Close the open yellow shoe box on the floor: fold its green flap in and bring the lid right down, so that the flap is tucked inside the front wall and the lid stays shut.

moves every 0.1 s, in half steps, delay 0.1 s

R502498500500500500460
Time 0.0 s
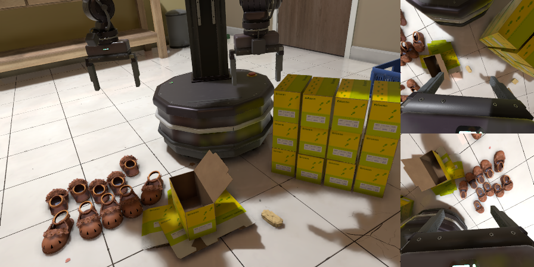C529 R432569452500600500400500498110e383473499 L532571444500600500600500502110e557523531

R507494497500500500460 L500502500496502499500
R514488488502498498460 L498506502492504497500
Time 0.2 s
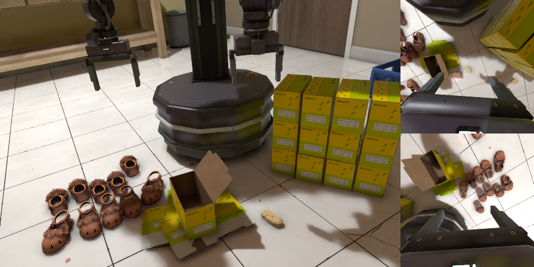C529 R433569452500600500400500498110e383473499 L532572444500600500600500502110e557523531

R528478476505496497500 L491510503489512494500
R542468462505494495460e529498452 L486514500481522491500
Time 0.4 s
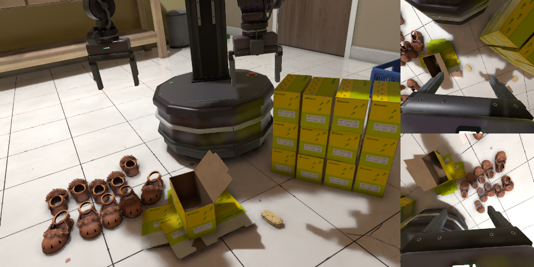C529 R435568450501600501400501496089e384474498 L532573444502600496600498500110e559523532

R558460452507492493464e538482433 L476518500477534489500
R566454447509490493500e548470422 L465518501474546484500
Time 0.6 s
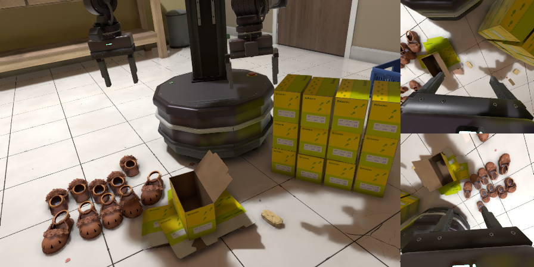C529 R440564445504600504400504494060e387474493 L530574444505599488599494490110e564523533

R571452446509490491500e556462419 L458516500475554478500
R572454448509490491500e560456426 L455514501479560475500
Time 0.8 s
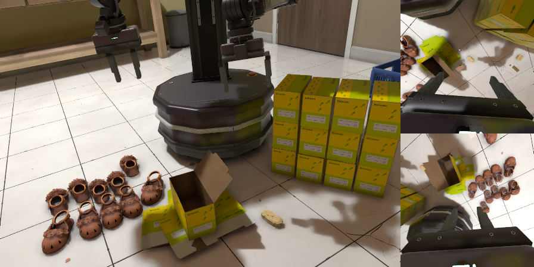C529 R448559439506600508401507490045e392470485 L525576444509597477595484472110e572522531

R570458454509490491500e560454436 L451510501484562471500
R569460460510490489500e561450444 L447506500486564470500
